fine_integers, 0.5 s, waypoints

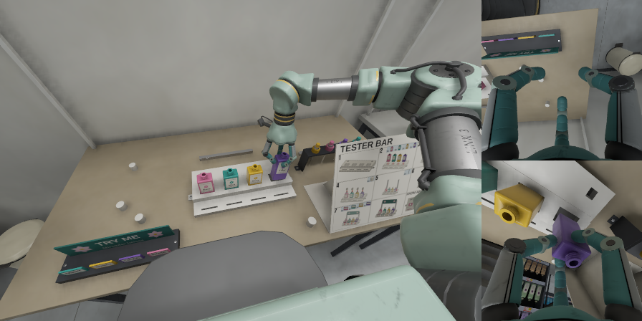R 470 -229 958, -14 -1 -99, 0 -100 1, 28, tips 0 -17 143, 24 11 145, -22 9 145. L 335 461 1099, -1 0 -100, -42 91 0, 58, tips 0 37 147, 32 -18 146, -33 -18 147. Base. Head -12 48. Camera 103 -15 1400, 66 -14 -74, -21 -98 0
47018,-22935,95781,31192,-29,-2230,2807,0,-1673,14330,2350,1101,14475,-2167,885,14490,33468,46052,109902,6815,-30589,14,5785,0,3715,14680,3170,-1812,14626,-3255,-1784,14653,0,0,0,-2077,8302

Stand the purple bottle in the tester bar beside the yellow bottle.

46881,-21895,95276,30537,121,-786,1206,0,-1484,14201,-931,654,12773,1086,420,12790,33493,46086,109879,6976,-30617,-85,5818,0,3812,14706,3327,-1835,14640,-3307,-1786,14626,12,-13,5,-2069,8300
